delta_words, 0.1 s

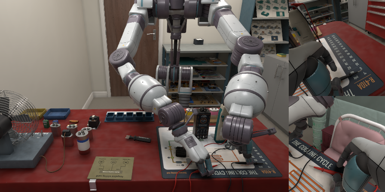R 229 585 626, 33 94 8, 29 -2 -96, 10, tips 24 37 133, 26 80 136, 8 54 93. L 414 562 664, 36 93 -6, -13 -1 -99, 9, tips 24 -37 133, 26 -79 135, 9 -54 93. Base. Camera 600, 0 39 92, 100 1 0

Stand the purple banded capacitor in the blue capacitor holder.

R right 1 up 28 away 2 tipaway 0t500500500i500500500m500500499 L right 1 up 22 away 1 tipaway 0 open 1t501500500i500501500m500499500 B500500500
